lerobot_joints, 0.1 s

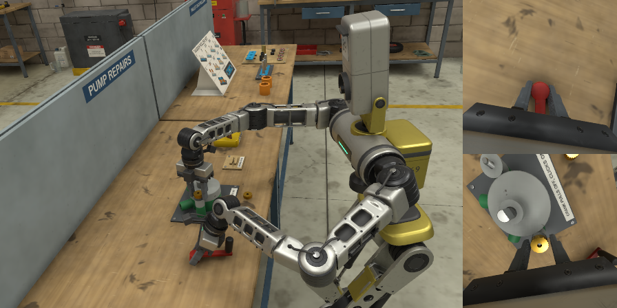R joints 93 8 -83 50 -93 98 167, 570 -64 946, 0 0 -100, -83 56 0, 39. L joints 70 31 -70 88 -131 76 44, 598 135 866, 52 -6 -85, -15 -99 -3, 31. Torso joints 342. Base. Camera 517 1005 1725, -5 -86 -51, -99 11 -8
{"right_j1.pos": 93.2, "right_j2.pos": 7.7, "right_j3.pos": -82.6, "right_j4.pos": 50.4, "right_j5.pos": -92.6, "right_j6.pos": 98.3, "right_j7.pos": 166.6, "right_grip.pos": 35, "left_j1.pos": 69.6, "left_j2.pos": 31.4, "left_j3.pos": -70.1, "left_j4.pos": 88.0, "left_j5.pos": -130.9, "left_j6.pos": 76.0, "left_j7.pos": 44.2, "left_grip.pos": 28, "t1.pos": 342.4, "forward.pos": 0.0, "left.pos": 0.0, "turn_left.pos": 0.0}

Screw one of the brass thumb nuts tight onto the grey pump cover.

{"right_j1.pos": 93.3, "right_j2.pos": 7.7, "right_j3.pos": -82.7, "right_j4.pos": 50.4, "right_j5.pos": -92.5, "right_j6.pos": 98.3, "right_j7.pos": 155.1, "right_grip.pos": 35, "left_j1.pos": 69.6, "left_j2.pos": 31.4, "left_j3.pos": -70.1, "left_j4.pos": 88.0, "left_j5.pos": -130.8, "left_j6.pos": 76.0, "left_j7.pos": 44.2, "left_grip.pos": 19, "t1.pos": 342.4, "forward.pos": 0.0, "left.pos": -0.1, "turn_left.pos": 0.0}
